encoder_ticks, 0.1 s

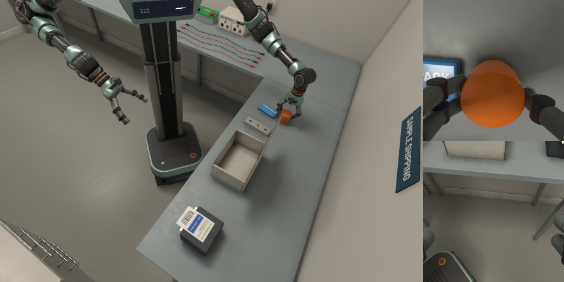R joints -45 49 136 52 -33 62, 332 -196 192, 52 55 -65, 75 -66 4, 120, tips 0 -70 146, 12 68 147, -12 68 147. L joints 7 41 71 42 -82 -164, 426 538 53, 0 0 -100, 88 48 0, 51, tips 0 35 145, 12 -33 146, -12 -33 146. Torso joints 881. Base. Camera 1029 -156 882, -53 25 -81, 33 94 7
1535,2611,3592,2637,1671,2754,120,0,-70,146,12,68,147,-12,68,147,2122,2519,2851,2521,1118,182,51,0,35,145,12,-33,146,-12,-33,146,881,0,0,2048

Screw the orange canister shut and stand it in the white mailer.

1574,2570,3559,2778,1653,2481,103,0,-60,145,12,58,147,-12,58,147,2109,2552,2928,2570,1055,285,36,0,3,134,12,-8,139,-12,-9,140,881,0,0,2048
